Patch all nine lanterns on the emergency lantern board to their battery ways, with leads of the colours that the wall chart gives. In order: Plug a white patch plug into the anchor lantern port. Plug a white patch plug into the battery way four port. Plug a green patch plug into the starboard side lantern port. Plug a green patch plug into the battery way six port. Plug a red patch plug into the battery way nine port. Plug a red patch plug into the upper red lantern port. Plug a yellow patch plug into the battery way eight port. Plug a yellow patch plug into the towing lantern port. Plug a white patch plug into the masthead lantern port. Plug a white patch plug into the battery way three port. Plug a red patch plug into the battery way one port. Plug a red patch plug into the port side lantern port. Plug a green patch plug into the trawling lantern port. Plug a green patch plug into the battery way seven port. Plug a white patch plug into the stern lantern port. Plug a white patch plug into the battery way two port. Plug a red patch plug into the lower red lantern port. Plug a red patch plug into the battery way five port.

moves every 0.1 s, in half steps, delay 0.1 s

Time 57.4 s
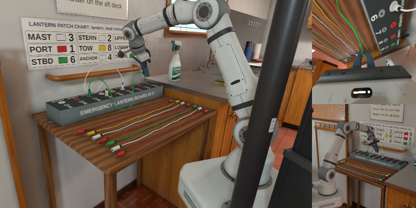C519 R491548517527590534455480587013e544481436

R462412466489518534500
R460412468489518534500
R456414479492518536500
R450420494492518536500
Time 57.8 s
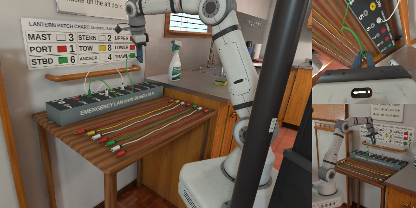C519 R482530510507596525472477593013e547478433

R446444531491518534500
R446472566489518534500
R450498589489518534500
R457508594492518536500
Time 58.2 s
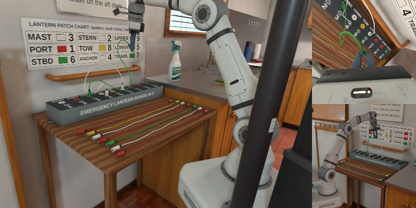C519 R470520520483597518493480598013e542485444

R459516594494518535500
R460524590494518535500
R471548570491518534500
R484568539491518534500
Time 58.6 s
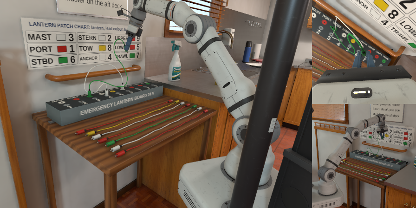C519 R462525537462591516510487599013e540495457

R503580504493518534500
R513584478493518532500
R520592464493516530500
R520598462492514526500
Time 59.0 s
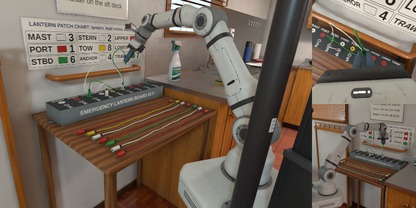C519 R463540536446582517523495597013e547487452

R517600471496510515500
R513598480
R506584487500500500500
R505564493
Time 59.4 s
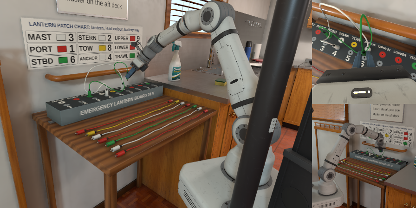C519 R466563531439577519528499596013e551484448

R504534497
hold
hold
hold
R500502498
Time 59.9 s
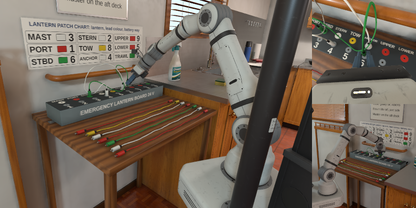C519 R466567530439577519528499596013e550484449

R502506500
R502510500498500500500
R502512500
R500512500
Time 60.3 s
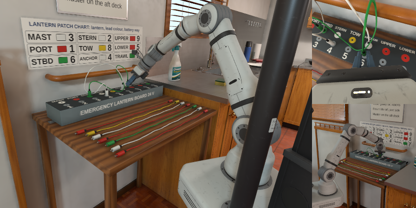C519 R467569530439577518528500596013e550485450

R500512500
R500512500
R500510500
R500510500
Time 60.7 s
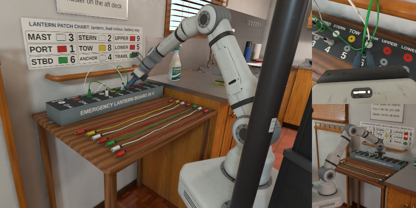C519 R466571530439577518528500596013e550486451

R500510500
R500512500
R500512498
R500516498
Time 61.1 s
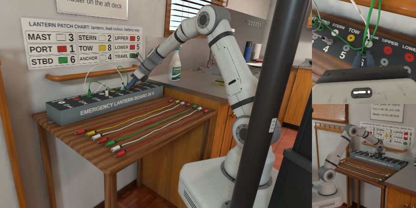C519 R467573530439577518528500596013e549486451

R500518498
R500522498
R500526498
R500528498
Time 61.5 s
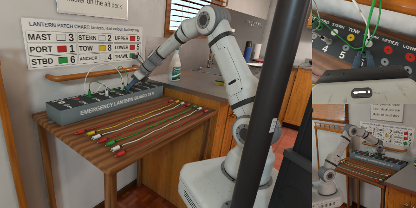C519 R467574530438576519529499596013e549486451

R500526498
hold
hold
R500512498
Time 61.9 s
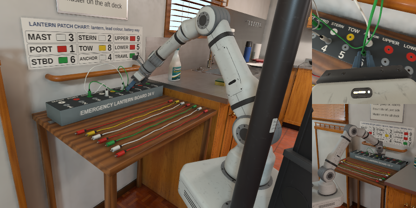C519 R467575530438576519529499596013e549486452

R500502498497498496510
R500500498497498496509
hold
hold
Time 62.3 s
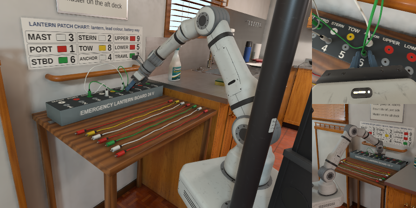C519 R466575530439577518528500596022e549487451

R504496499
R513482496500500498500
R525464492501498496500
R531454489506492485500
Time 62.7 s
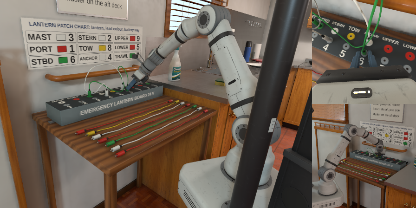C519 R469571529440578517527500596022e551485449

R533454491508486474500
R533454493509482470500
R535452492509482468500
R537450490509482466500
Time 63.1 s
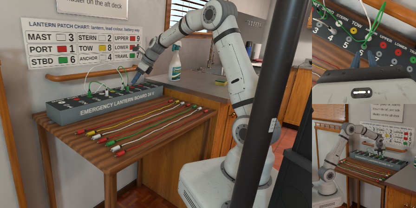C519 R475563528452586516517491598022e553482446

R537452490509482466500
R539454494509482468500
R541456493511482468500
R548462494511482468500
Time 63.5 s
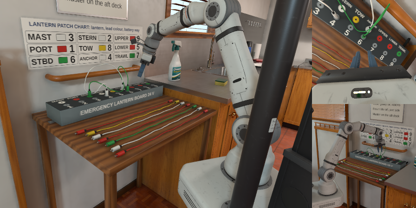C519 R483552526471594518501482598022e554480442

R552470497509482468500
R558480505509482466500
R558492507509482466500
R558504509509482468500
